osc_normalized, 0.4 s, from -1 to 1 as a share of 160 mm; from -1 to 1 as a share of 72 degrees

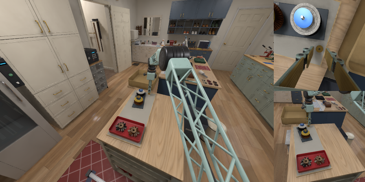R 961 437 76, -1 0 -100, 98 18 -1, 44. Camera 61 243 719, 75 30 -59, 37 -93 0

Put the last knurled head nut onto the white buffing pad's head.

[0.003, -0.002, -0.048, 0.000, 0.000, 0.000, 0.50]
